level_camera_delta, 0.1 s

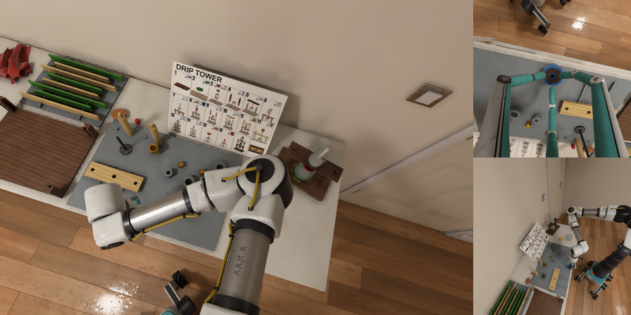R -237 907 127, 0 100 0, -83 0 56, 33, tips 0 -23 199, 20 12 199, -20 12 199. Base. Camera 1001, 10 92 37, 99 -10 0

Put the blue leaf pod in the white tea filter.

R499502500500500500514t500491500i508504500m492504500 B500500500
